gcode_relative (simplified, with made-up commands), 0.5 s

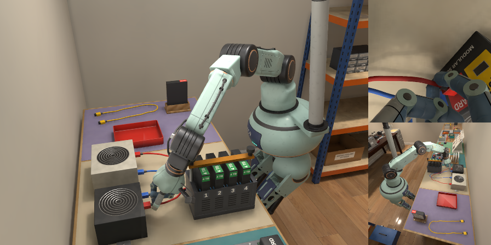R 534 419 54, 33 -18 -93, 94 5 33, 18, tips 0 29 102, 11 9 148, -4 8 147. Base. Camera 602 1166 757, -17 -85 -49, -98 21 -2

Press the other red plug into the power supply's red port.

G91 G1 X-3.3 Y-0.8 Z-0.6 A0.0 B2.8 C0.2 S19.0
M100 (middle) -23.1 -8.5 8.8
M100 (base) 0.3 0.3 0.0
